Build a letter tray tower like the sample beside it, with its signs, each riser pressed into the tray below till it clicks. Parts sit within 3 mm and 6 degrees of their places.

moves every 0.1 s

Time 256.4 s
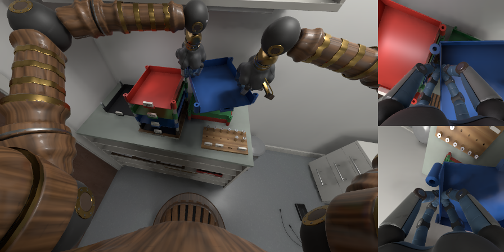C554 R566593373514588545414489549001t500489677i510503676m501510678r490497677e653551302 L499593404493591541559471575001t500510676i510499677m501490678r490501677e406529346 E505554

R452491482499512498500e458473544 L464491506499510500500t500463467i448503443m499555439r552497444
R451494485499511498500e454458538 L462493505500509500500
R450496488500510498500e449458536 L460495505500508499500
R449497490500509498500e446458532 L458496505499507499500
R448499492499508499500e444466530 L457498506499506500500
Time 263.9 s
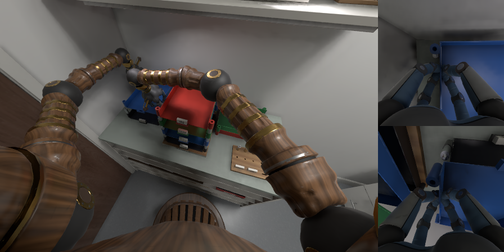C554 R452656410526592531445488582001t500490677i510503676m500510678r490498677e526568341 L406657467507593536587477543001t500510676i510499677m501490678r490501677e384579339 E505554

R492499489t502541460r547507457 L493499489
R496499493t502541460 L497498492
R498500496t502541460 L499499495
R500501497t502541460 L500500497
R501502498t502541460 L501502497
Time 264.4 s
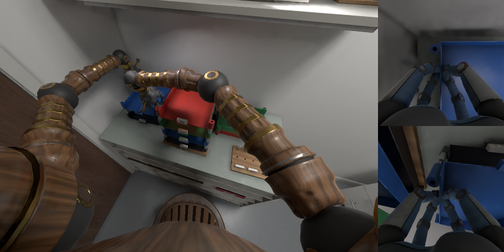C554 R450657408526592531445488582001t500490677i510503676m500510678r490498677e524569340 L404658465507593535587477543001t500510676i510499677m501490678r490501677e381580337 E505554

R501503498t502541460 L502502497t500464469m497556436r551491445
R501505498t502541460 L502503497
R501506498t502541460 L502504498
R501507499t502541460 L502506498
R501507499t502541460 L501506497
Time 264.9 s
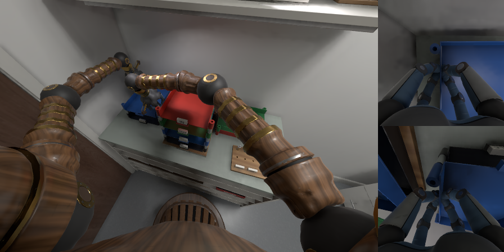C554 R450661407526592530445488583001t500490677i510503676m500510678r490498677e523571340 L404662465507593535587477543001t500510676i510499677m501490678r490500677e382581337 E505554

R502506499t502541460e486506494 L501505497
R502502499t502541460
Rt502541460r546508458
Rt502541460
Rt502541460
R501499499500500500500t502541460 L501498498500500500500
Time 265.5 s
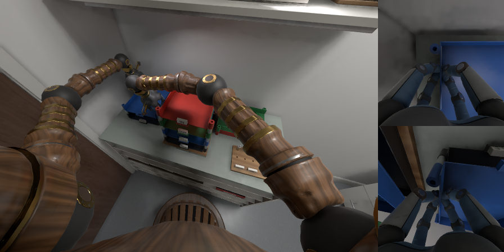C554 R450662408526592531445488582001t500490677i510503676m500510678r490498677e523572340 L404663465507593536587477543001t500510676i510499677m501490678r490500677e382582337 E505554

Rt502541460 Li448507440r551490445
Rt502541460
Rt502541460
R501499498500500500500t502541460 L501497498
Rt502541460
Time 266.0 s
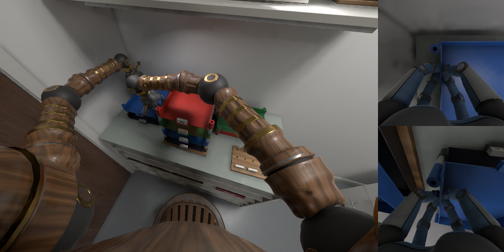C554 R450662407524592532444486581001t500490677i510503676m500510678r490498677e525571340 L404663465507593536587477543001t500510676i510499677m501490678r490500677e382582337 E505554

Rt500540460i451497446
Ri451496446m499447440r545508459 Lt500465469i449508440m496555436r550489445
R501499498500500500500t500539460i452496446m498447440r544509459 Lt500466469
Li449509440m495554435r549488445
Ri453495446m497448440r543510459 Lt500467469i450509440
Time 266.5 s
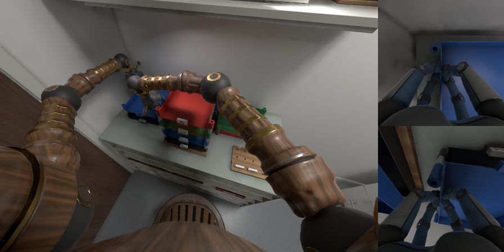C554 R450662407522592533443485581001t500490676i510503676m500510678r490498677e527571341 L404663465507593536587477543001t500510676i510499677m501490678r490501677e382582337 E505554

Rt500538460i454495446m497449440 Li451510441m494553436
Rt500535465i457494453m496452448r539507465 L501498498t500470473i453507445m494549444r547490448
Rt500516486i480495482m496476481r517507487 Lt500487490i477507481m494525480r523491483
Rt500497500i505496500m495504501r496504501 L501498498t500503500i504504501m496496501r496496501
R501498498t500496500i506496501m495506501r494505502 Lt500504500i505504501m496495501r495496501
Rt500495500i507496501m494507501r494505502 Lt500504500i505504501m495494501r494496501
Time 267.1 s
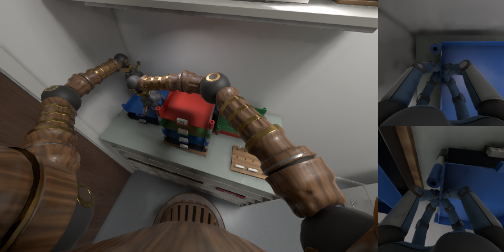C554 R450662407523592533443485581009t500485676i514500675m498514678r485498677e526571341 L404663465507593536587477543009t500514676i515501677m500486678r486500677e382582337 E505554

Rt500496500i504498501m497504501r495504501 Lt500504500i503503500m497496500r496496501
Rt500496500i503500501m500503500r497502500 Lt500504500i503501500m499497500r496498500
Rt500490502i510501503m502512501r490501501 Lt500510502i510500501m501489500r489500501
Rt500489503i513500503m503514501r486501501 Lt500514502i516499501m502483500r483501500
Rt500491502i511500502m502512501 Lt500511502i514499501m501487501r486501501
